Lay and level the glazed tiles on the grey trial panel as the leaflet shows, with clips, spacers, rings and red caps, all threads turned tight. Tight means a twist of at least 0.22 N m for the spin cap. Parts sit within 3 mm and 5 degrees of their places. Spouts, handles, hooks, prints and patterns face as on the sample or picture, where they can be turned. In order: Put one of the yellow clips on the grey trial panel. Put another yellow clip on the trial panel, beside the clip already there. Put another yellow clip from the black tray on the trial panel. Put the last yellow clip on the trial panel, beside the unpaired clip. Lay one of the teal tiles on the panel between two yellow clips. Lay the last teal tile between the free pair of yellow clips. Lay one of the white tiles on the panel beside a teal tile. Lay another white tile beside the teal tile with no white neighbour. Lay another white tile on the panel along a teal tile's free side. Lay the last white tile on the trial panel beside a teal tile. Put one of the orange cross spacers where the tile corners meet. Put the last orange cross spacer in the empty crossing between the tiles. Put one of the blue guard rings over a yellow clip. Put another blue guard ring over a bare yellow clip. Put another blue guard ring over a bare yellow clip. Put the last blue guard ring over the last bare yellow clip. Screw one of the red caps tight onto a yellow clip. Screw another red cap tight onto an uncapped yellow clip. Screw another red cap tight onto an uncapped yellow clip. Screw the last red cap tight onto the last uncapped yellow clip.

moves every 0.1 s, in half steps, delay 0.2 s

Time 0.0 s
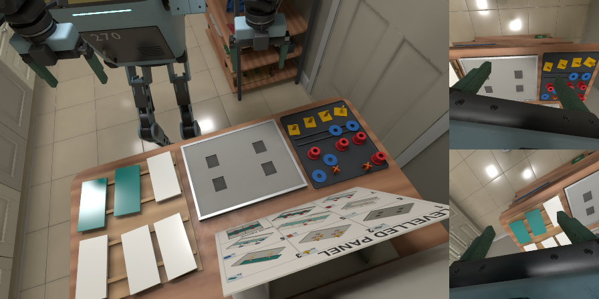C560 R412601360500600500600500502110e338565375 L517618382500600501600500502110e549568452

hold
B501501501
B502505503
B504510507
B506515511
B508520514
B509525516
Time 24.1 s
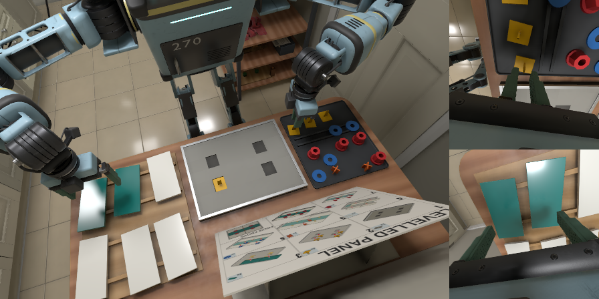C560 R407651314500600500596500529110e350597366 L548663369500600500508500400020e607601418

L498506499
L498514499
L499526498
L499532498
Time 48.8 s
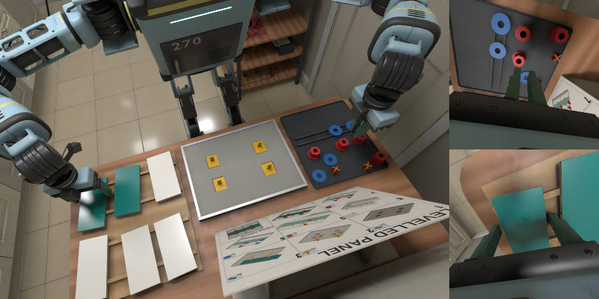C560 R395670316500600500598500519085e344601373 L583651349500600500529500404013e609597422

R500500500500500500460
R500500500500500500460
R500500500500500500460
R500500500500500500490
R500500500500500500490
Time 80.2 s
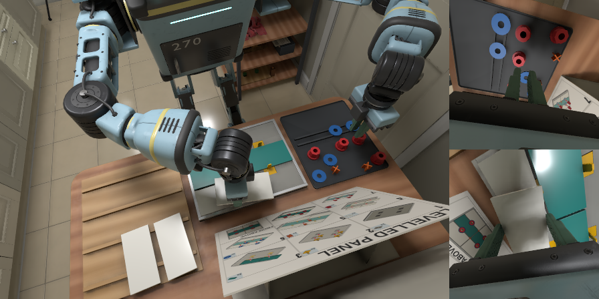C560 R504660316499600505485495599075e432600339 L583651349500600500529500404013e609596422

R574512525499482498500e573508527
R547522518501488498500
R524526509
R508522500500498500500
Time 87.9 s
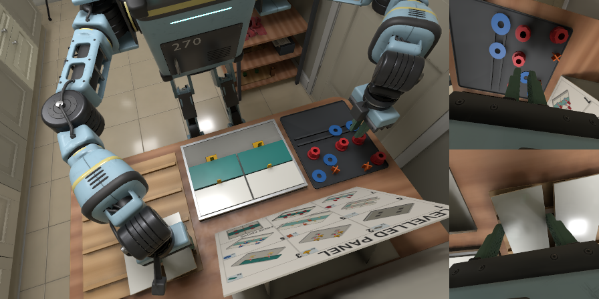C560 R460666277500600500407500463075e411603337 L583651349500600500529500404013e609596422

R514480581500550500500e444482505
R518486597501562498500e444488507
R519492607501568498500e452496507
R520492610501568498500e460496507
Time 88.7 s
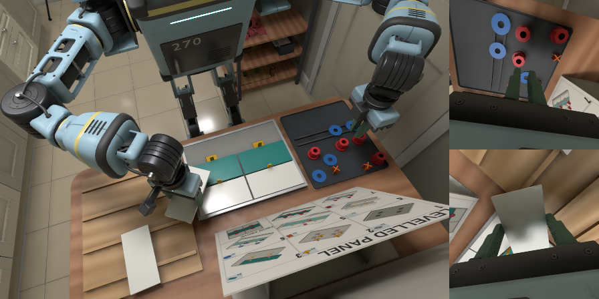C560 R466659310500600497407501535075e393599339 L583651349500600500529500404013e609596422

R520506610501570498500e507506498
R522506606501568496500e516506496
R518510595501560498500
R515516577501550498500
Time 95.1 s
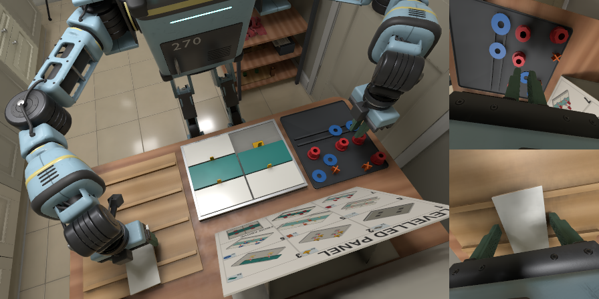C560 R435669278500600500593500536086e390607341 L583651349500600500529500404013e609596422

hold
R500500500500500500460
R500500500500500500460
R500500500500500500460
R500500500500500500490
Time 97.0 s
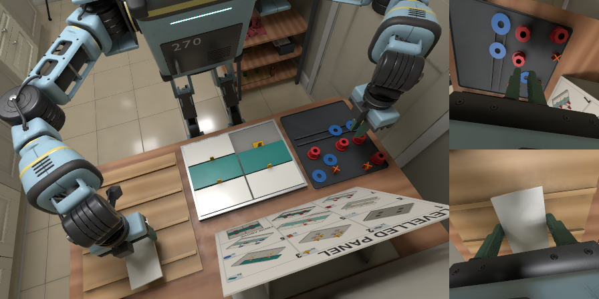C560 R438662282500600499591500542075e388603341 L583651349500600500529500404013e609596422

R572496581498460499500e502494499
R574496584500458500500
R574494584500456500500
R574494582500458500500
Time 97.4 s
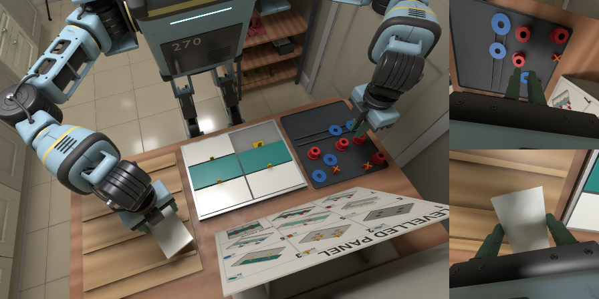C560 R454660300500600498573501569075e387602341 L583651349500600500529500404013e609596422

R574496582499458502500
R574496582498458501500e543494489
R574498582498458499500e549494489
R574500582500458500500e555498491
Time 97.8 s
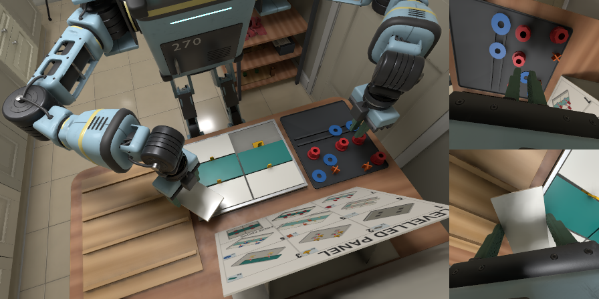C560 R470659318500600497547502588075e395602339 L583651349500600500529500404013e609596422

R572504581499458502500e563502491
R574502582498458501500e571500493
R574502582498458499500e574502496
R574500582498458499500e575500501
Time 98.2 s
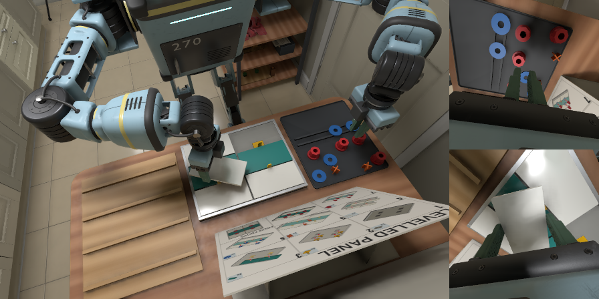C560 R485660336500600496518504598075e408602337 L583651349500600500529500404013e609596422

R572504581499458502500e580502504
R571504579499458502500e583502509
R563508570500464500500e574506511
R552512559498472499500e561508513
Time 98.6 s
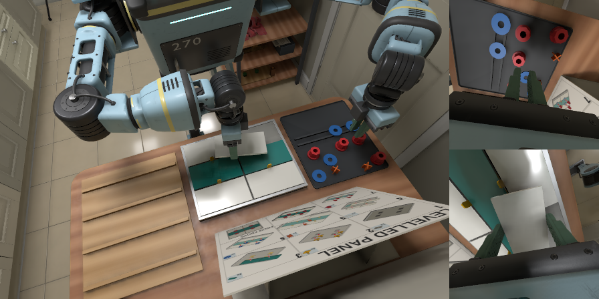C560 R501661353500600496486504599075e425602338 L583651349500600500529500404013e609596422

R533522537500480500500e541512510
R518524518500490500500
R505524506
R501512502
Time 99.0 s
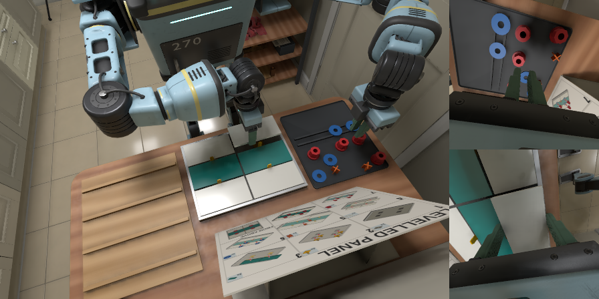C560 R509665362501600495471505595075e435604340 L583651349500600500529500404013e609596422

R500506500
hold
hold
hold
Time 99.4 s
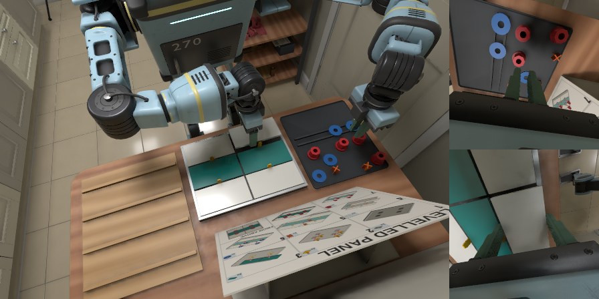C560 R509667362501600495471505596075e435605340 L583651349500600500529500404013e609596422

R501500498498500499500
R502504494
R502506492499498498500
R502508492499498498500
R499508496498500499500
R500508500
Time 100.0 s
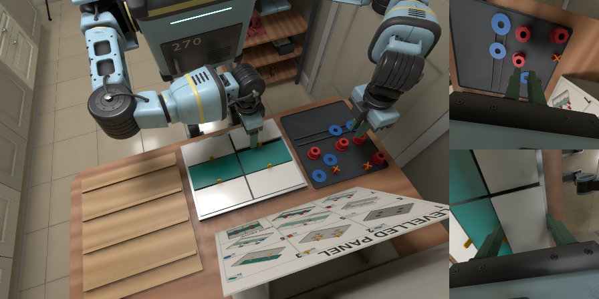C560 R510668361502600494470506595075e435606340 L583651349500600500529500404013e609596422

R503504503
R503502503
R503500503
hold
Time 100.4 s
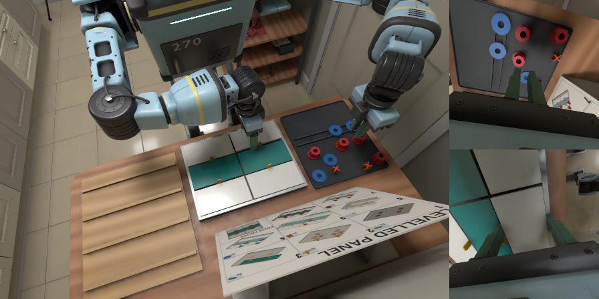C560 R510669361501600494470507595075e436606341 L583651349500600500529500404013e609596422

hold
R503502503501500498510
R503502503501500498507
hold
hold
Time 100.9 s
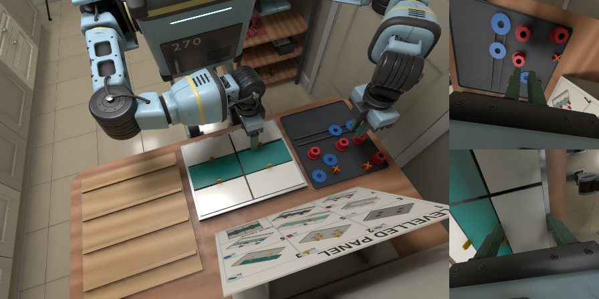C560 R510669361502600494470506595085e436607341 L583651349500600500529500404013e609596422

R500502500
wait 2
R500492500 L505506491500498500500
R498480499 L512514481500494500500
R494464498 L523528465500490500500
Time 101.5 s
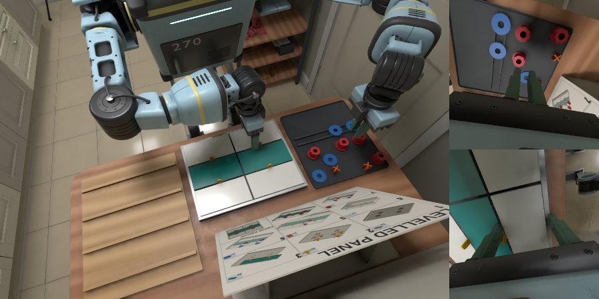C560 R510669361502600494470506595082e436606341 L583651349500600500529500404013e608597421

R485452496 L533538449500486500519
R460454488 L537542442500484500500
R433462481 L535542443500484500500
R410472474502500501500e410478487 L525532457500486500500
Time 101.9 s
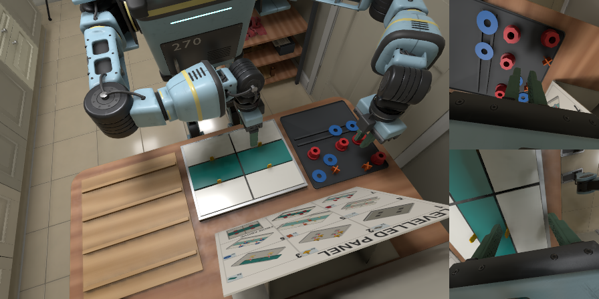C560 R508661360502600494470507595082e431602339 L589658340500600501537501407029e604600414

R398476471 L516520473498492499500
R392478469503500503500 L508508488498496499500
R392480469
R392480469
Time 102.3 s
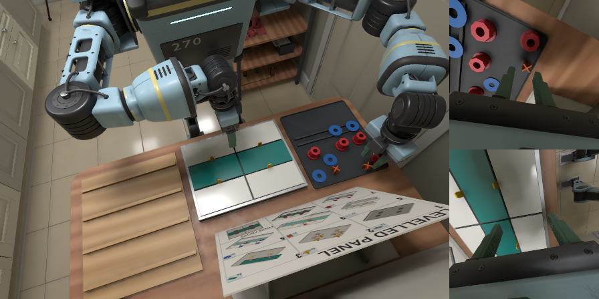C560 R488655355502600495470506595082e409598337 L594664332500600500544500410032e601602409

R393480467502500501500e383488525
R393486467e384490533
R392494469e392496542
R392500469501500502500e394502549
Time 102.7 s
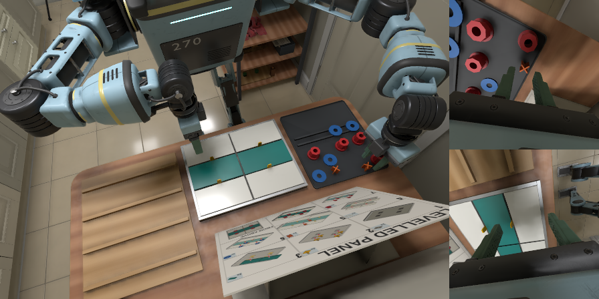C560 R465650348502600496470504595082e384596342 L594664332500600500544500410032e601602409

R390502468e400502557
R390504468504500501500e405504564
R391502467e416504567
R393504467501500502500e424502568
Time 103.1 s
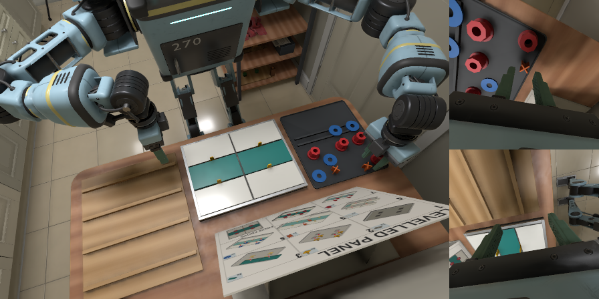C560 R442650341501600498470503595082e362597355 L594664332500600500544500410032e601602409

R400506471
R423502478
R451500484
R477502491
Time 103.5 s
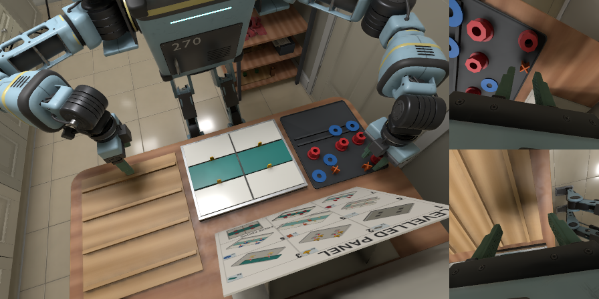C560 R420651335501600499470501595082e348598368 L594664332500600500544500410032e601602409

hold
R500500500
hold
hold
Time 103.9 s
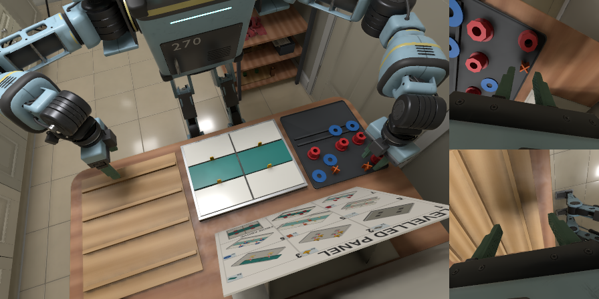C560 R415651333500600499470501595082e347598370 L594664332500600500544500410032e601602409

L500506500
L502514499
L502528499
L500534500
L500528500
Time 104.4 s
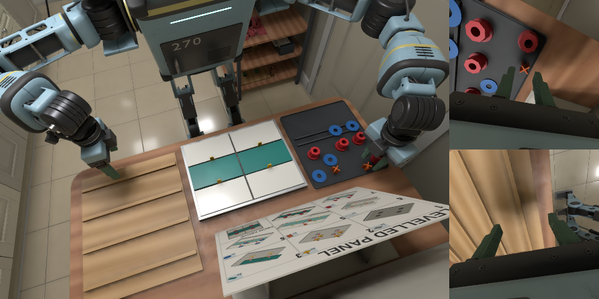C560 R415651333500600499470501595082e347598370 L594666332500600500544500410032e600604409

L500516500
hold
L500502500
L500500500500500500468
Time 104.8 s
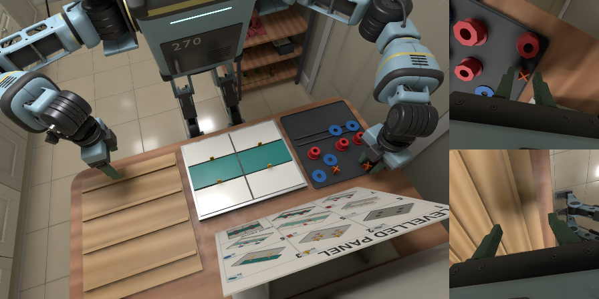C560 R415651333500600499470501595082e347598370 L594671332500600500544500410032e600606409

hold
hold
hold
hold
